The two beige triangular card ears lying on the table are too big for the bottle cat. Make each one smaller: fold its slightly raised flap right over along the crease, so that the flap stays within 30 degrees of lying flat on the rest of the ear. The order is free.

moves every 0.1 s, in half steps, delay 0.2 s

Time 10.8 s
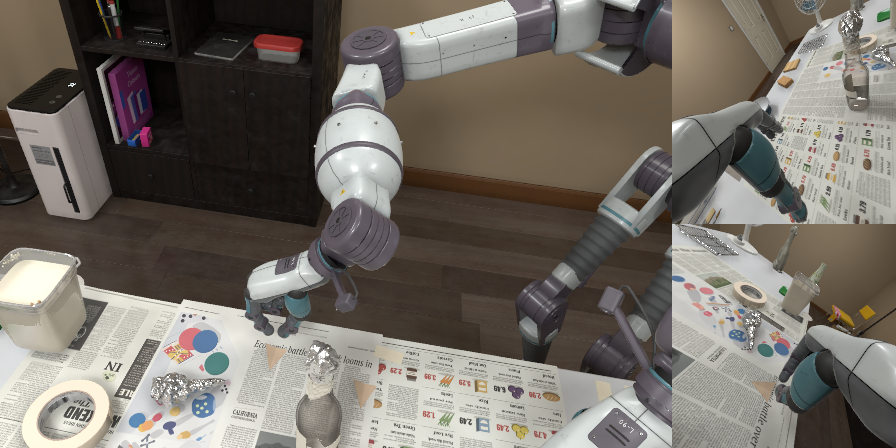C541 R484682387497600501402497518001t522542651i524573653m508554591e525610495 L567648308500600500582500558119t521513652i530370654m506370654e669670348

hold
R500502500
hold
hold
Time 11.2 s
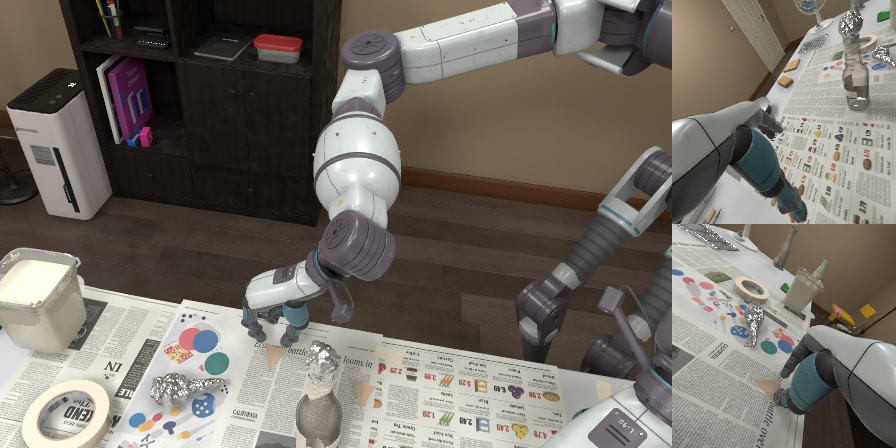C541 R483685387497600501402497518011t521536653i523580655m508554593e525611495 L568647308500600500582500558119t521513652i530370654m506370654e669669348

hold
R499504502
R497506501
R497508501
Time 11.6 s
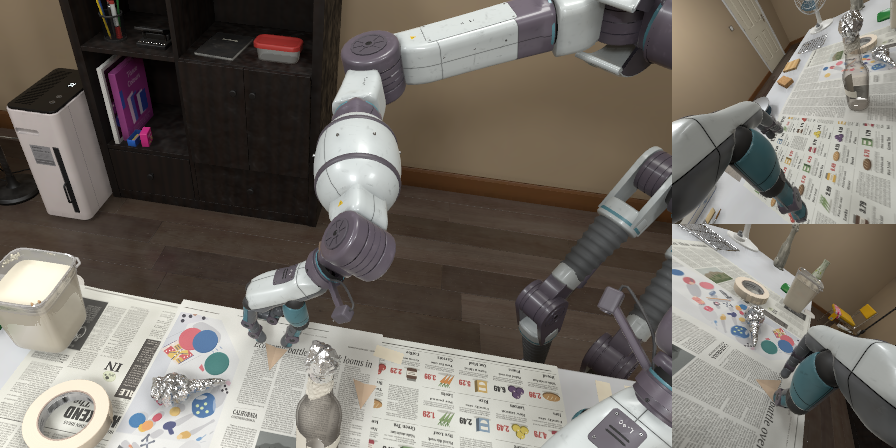C541 R483685387497600501402497518011t521536653i523580655m508554593e525611495 L567648308500600500582500558119t521513652i530370654m506370654e669669348

R497506501
R498506503
R498506503
R498508503
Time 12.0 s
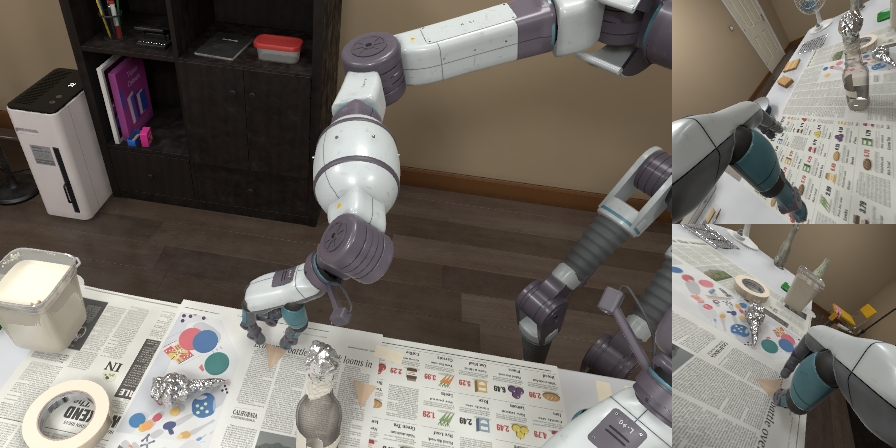C541 R483686387497600501402497518011t521536653i523580655m508554593e525612495 L567648308500600500582500558119t521513652i530370654m506370654e669669348

R496508502
R496506502
R500500500
R500500500
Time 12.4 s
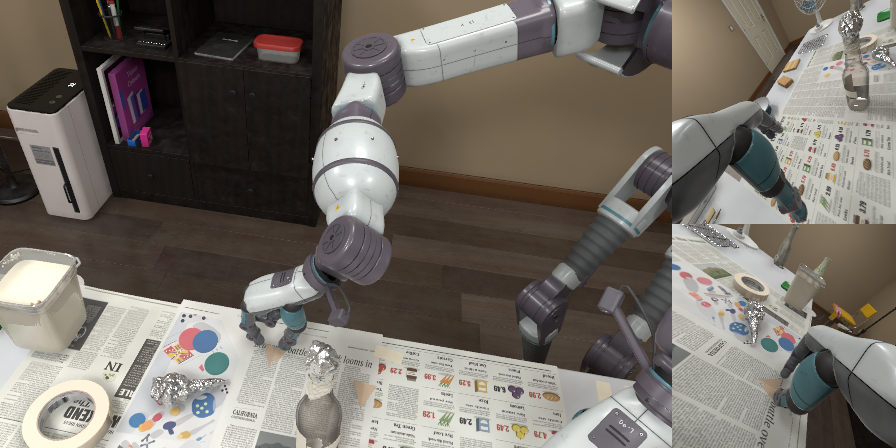C541 R482688388497600501402497518011t521536653i523580655m508554593e525612495 L568647308500600500582500558119t521513652i530370654m506370654e669669348

hold
hold
hold
hold
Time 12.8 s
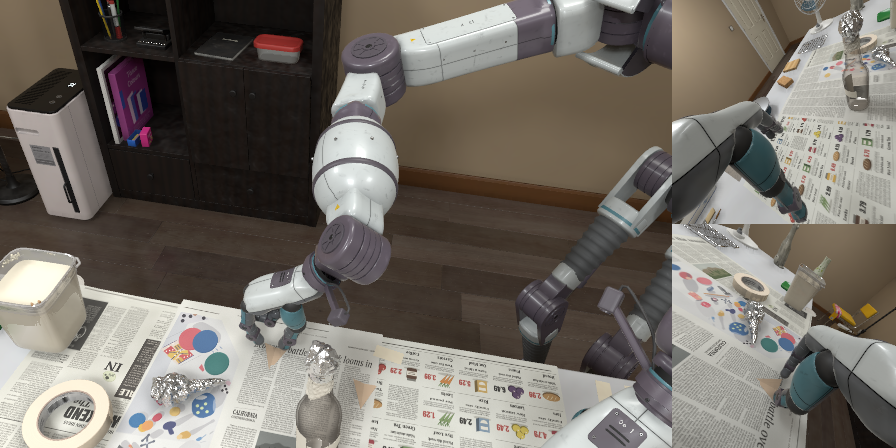C541 R482688388497600501402497518011t521536653i523580655m508554593e525612495 L567648308500600500582500558119t521513652i530370654m506370654e669669348

hold
R499502502
R499504502t500501499
hold
hold
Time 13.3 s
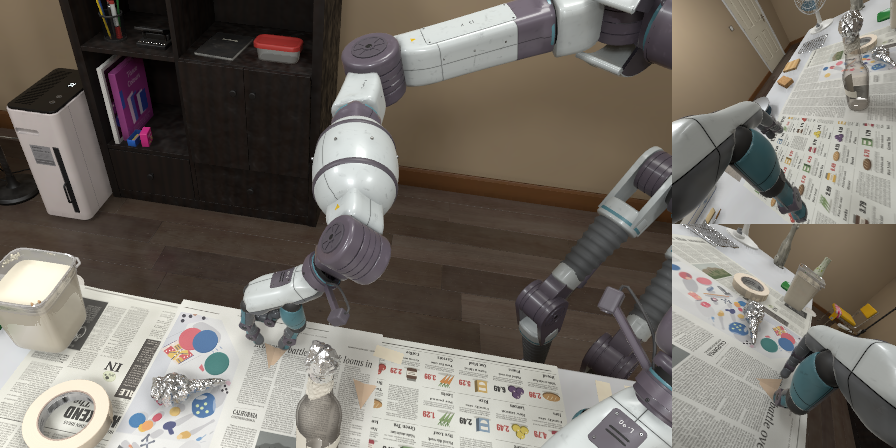C541 R482688388497600501402497518011t521536653i523580655m508554593e525613496 L568647308500600500582500558119t521513652i530370654m506370654e669669348

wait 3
Rt500500501
hold
hold
Rt500499500
hold
hold
R503502499t500503500i501497500
R505502498t500504500i501495500
R508502498501500503500t500504500
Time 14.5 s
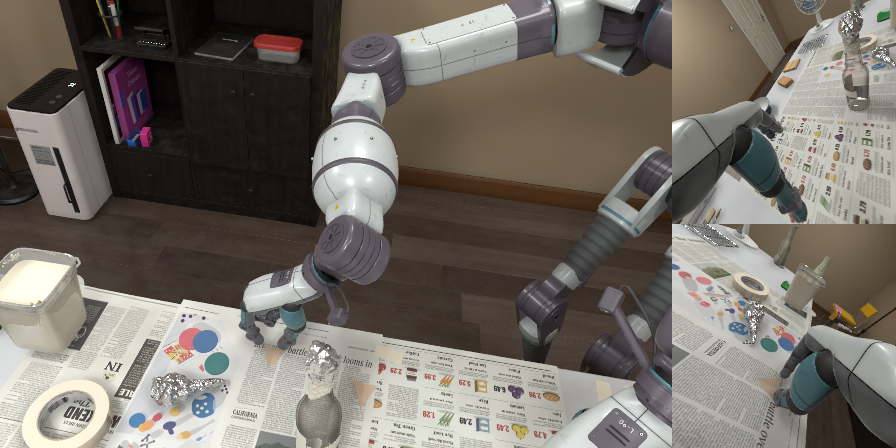C541 R482688388497600501402497518011t521536653i523580655m508554593e526613496 L568648308500600500582500558119t521513652i530370654m506370654e669669348

R511502497502500505500t500504500i499500500
R514502496502500513500t500504500
R515502497504500521500t500504500
R518502496507500529500t500503500
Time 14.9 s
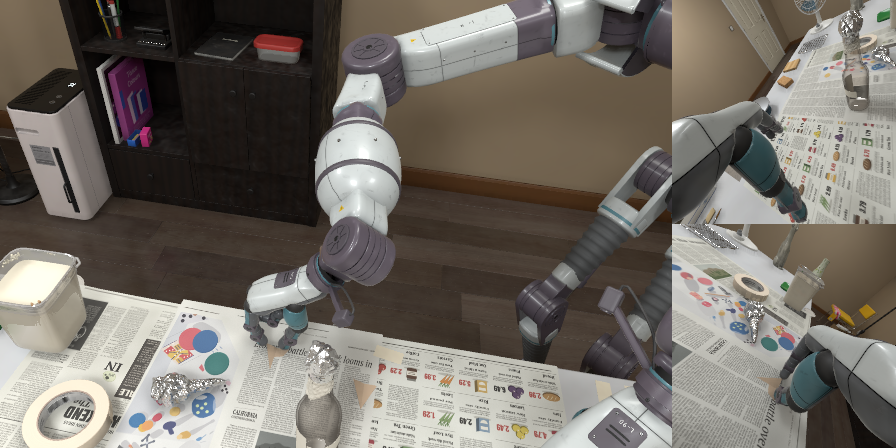C541 R484688388494600501402494518005t522541653i523578655m508554593e526613495 L568647308500600500582500558119t521513652i530370654m506370654e669669348

R518504496507500536500t499503500
R519504495508500539500t499503500
R516506495508500539500e506510465
R514508496507500536500t500503500e506508465
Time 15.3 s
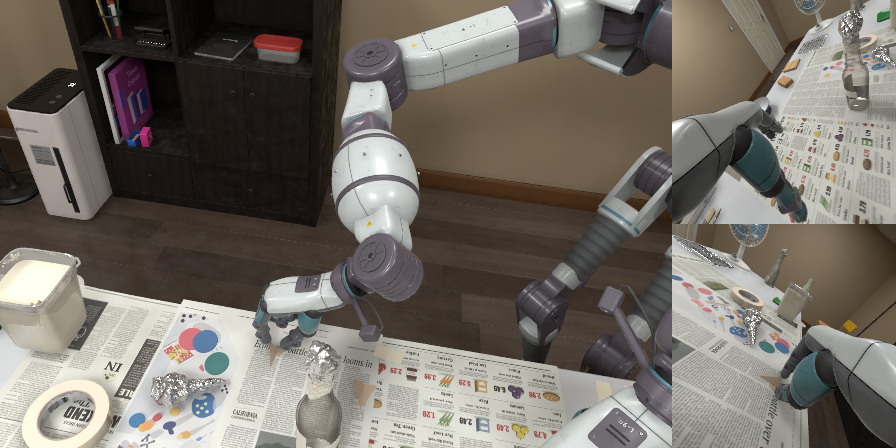C541 R486687388475597505405474518002t522545653i523580655m508555593e526615492 L568647308500600500582500558119t521513652i530370654m506370654e669669348

R511506497507500532500
R507504499505502519500t500501501
Rt500502501
Rt500498500i500497499
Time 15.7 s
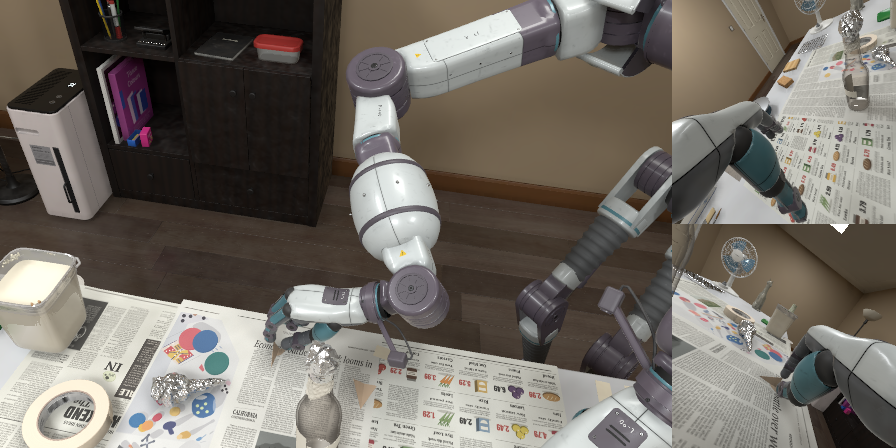C541 R488687387451586509415450516000t521550653i523580655m508555593e528617486 L568647308500600500582500558119t521513652i530370654m506370654e669670348

Rt500501499i501493498m500500498
Rt500502498i501492498m500499496
hold
Rm500500496
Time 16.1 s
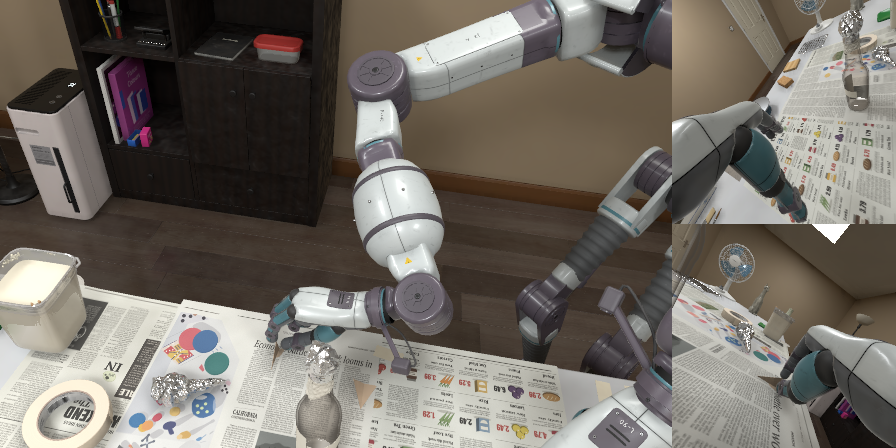C541 R488688387448585511417447516000t521551652i524575654m508555592e528617485 L568647308500600500582500558119t521513652i530370654m506370654e669670348

Rm500500496
Rt500499501i500501501m500500496
R500498500t500498501m500500496
Rm500501498
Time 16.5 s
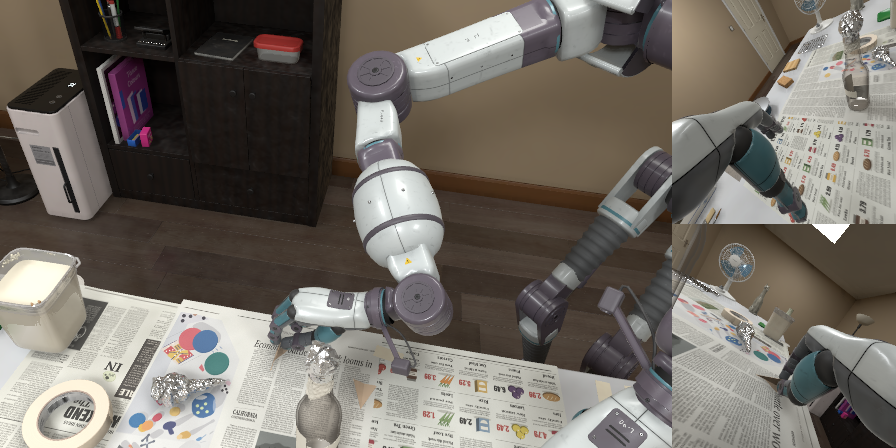C541 R488688387448585511417447516000t521553651i524572653m509554587e528617485 L568647308500600500582500558119t521513652i530370654m506370654e669670348

R497494501498500496500t500492501i500501501m500500503
R491490500496500482500t500492501i500500501m500500504
R488486500495500472500
R493490501m500500503
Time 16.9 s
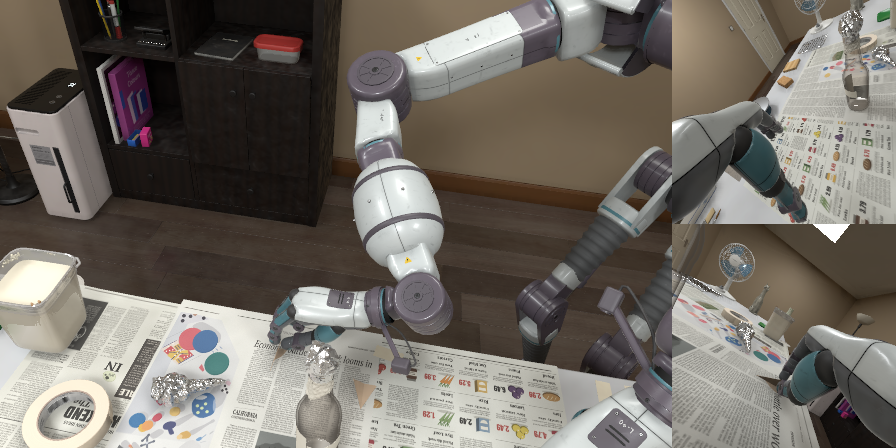C541 R488687387449586510416448516000t521550652i524573655m509555585e528617485 L567648308500600500582500558119t521513652i530370654m506370654e669670348

R498496499498498495500m500500505
hold
hold
hold
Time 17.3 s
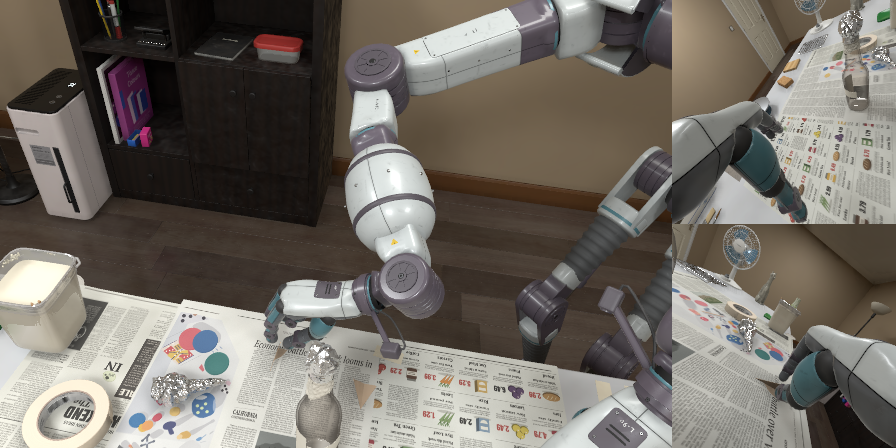C541 R487686387460592508410460517000t521544653i524573655m509554590e527615489 L568647308500600500582500558119t521513652i530370654m506370654e669670348

R497496501497500485500t500503500i500496500
R492494502494500469500t500505500i500494500
R489490503493500464500i500494500
R490492501492500461500t500505500i501494499
